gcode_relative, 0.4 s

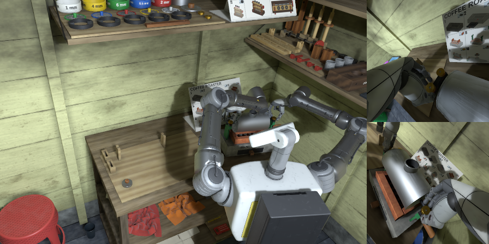R 717 -314 230, 0 0 -100, 80 59 1, 28, tips 15 28 134, 26 72 135, 7 72 135, -11 44 65. L 684 -35 229, 0 0 -100, -36 -93 0, 29, tips 15 -28 134, 26 -73 136, 7 -73 136, -11 -44 70. Base. Camera -679 480 1202, 81 -14 -58, -12 -99 7

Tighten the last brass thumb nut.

T1 G91 G1 X0.0 Y0.0 Z0.0 A0.0 B0.0 C0.0 S22.4
T1 M100 (thumb) -0.5 -1.1 0.1
T1 M100 (index) -0.5 -6.8 0.0
T1 M100 (middle) 0.5 -5.6 0.2
T1 M100 (ring) 0.0 -0.8 5.9
T2 G91 G1 X0.4 Y0.2 Z0.0 A0.0 B0.0 C0.0 S17.0
T2 M100 (thumb) 0.3 -3.4 -0.6
T2 M100 (index) 0.0 7.5 0.0
T2 M100 (middle) 0.0 7.4 0.1
T2 M100 (ring) 0.0 0.1 1.2
